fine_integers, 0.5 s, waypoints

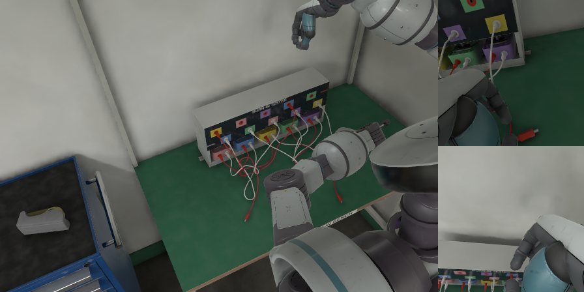R 705 -214 543, -6 33 -94, 93 -33 -17, 6, tips 24 39 133, 26 78 135, 9 54 93. L 620 -447 24, 6 -28 -96, -95 -31 3, 7, tips 24 -39 133, 26 -78 135, 9 -55 92. Base. Camera -124 405 1190, 64 -25 -73, -43 -90 -8
70527,-21423,54255,-23297,-15950,-1983,636,2445,3923,13342,2643,7778,13535,869,5421,9272,61977,-44652,2381,23720,-17138,3243,722,2389,-3866,13337,2633,-7794,13540,874,-5463,9239,0,0,0

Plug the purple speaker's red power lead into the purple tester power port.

70516,-21510,54249,-23292,-15947,-1991,661,2401,3838,13332,2662,7791,13515,869,5470,9227,62093,-46510,26,23882,-16940,3270,699,2394,-3872,13337,2634,-7783,13543,875,-5467,9253,-2,-5,-1
